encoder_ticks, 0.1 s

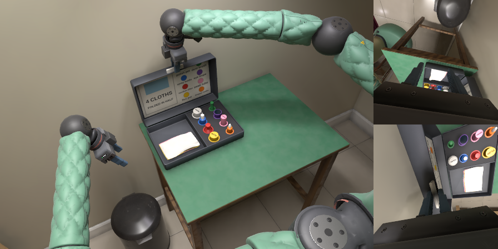R joints 109 -13 -91 57 97 -90 -28, 816 380 272, 20 2 -98, -97 -12 -21, 15. L joints 97 94 -87 103 115 -92 -71, 580 663 143, 5 -42 -90, 99 12 0, 59. Torso joints 465. Camera -104 559 959, 66 -14 -73, -30 -95 -9
3285,1904,1018,2693,3152,1023,1733,15,3155,3118,1054,3221,3362,1005,1235,59,465

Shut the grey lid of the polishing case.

3293,1919,1010,2741,3142,1042,1766,15,3154,3118,1053,3221,3361,1007,1234,59,466
